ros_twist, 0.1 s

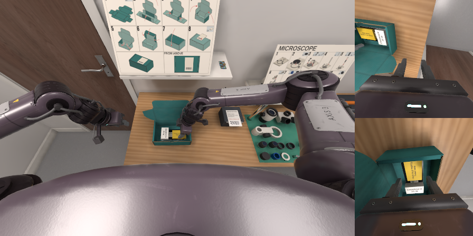R 399 -15 79, 0 27 -96, -100 -1 0, 66. L 383 269 194, 26 -13 -96, -1 99 -14, 39. Base. Head 0 60. Camera 122 2 708, 50 0 -87, 0 -100 0

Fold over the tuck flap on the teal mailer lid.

right_twist: {linear: {x: -0.001, y: -0.007, z: 0.113}, angular: {x: 0.00, y: 0.00, z: 0.00}}
right_gripper: {position: 0.066}
left_twist: {linear: {x: 0.004, y: 0.009, z: 0.108}, angular: {x: 0.00, y: 0.00, z: 0.00}}
left_gripper: {position: 0.039}
cmd_vel: {linear: {x: 0.000, y: 0.000}, angular: {z: 0.00}}
head: {pan: 0.00, tilt: 0.00}
